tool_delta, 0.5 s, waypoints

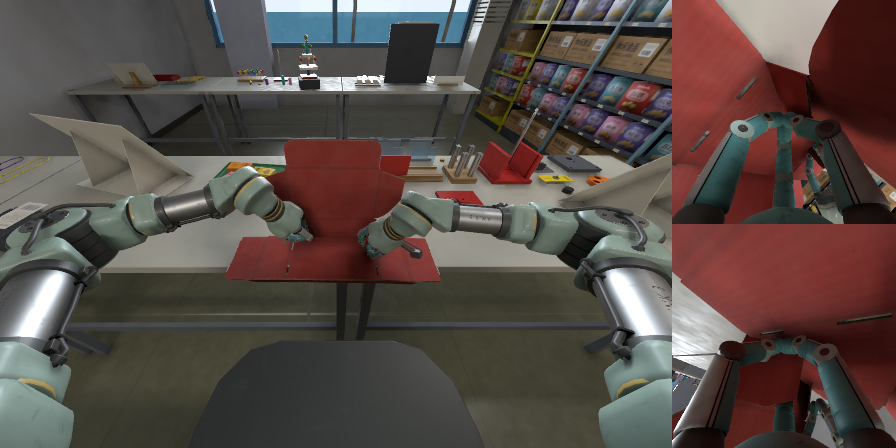R 95 493 438, -27 87 41, -84 0 -54, 0, tips 0 -8 143, 3 1 143, -9 6 145. L -89 458 450, 35 87 34, 12 -40 91, 0, tips 0 7 146, 6 -5 147, -7 -4 147. Base. Head 0 42. Camera 507, 0 68 74, 100 0 0

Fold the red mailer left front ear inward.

R510502511498502500534t500524484i470483470m533481469 L530486403503471514500t500496498i495502497m505502497 B500500500
